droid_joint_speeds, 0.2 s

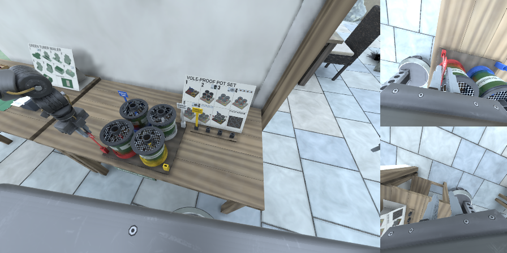R joints 114 9 103 102 69 20 44, 411 -578 341, 0 0 -100, -91 -42 0, 26. L joints 109 73 -128 101 -69 2 19, 417 547 210, 1 -1 -100, 99 -13 1, 12. Torso joints 823. Base. Camera 124 11 751, 60 9 -80, 14 -99 0

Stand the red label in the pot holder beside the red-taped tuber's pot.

[0.00, 0.00, 0.00, 0.00, 0.00, 0.00, 0.00, 0.77, 0.00, 0.00, 0.00, 0.00, 0.00, 0.00, 0.00, 0.82, 0.000, 0.000, 0.000, 0.00]
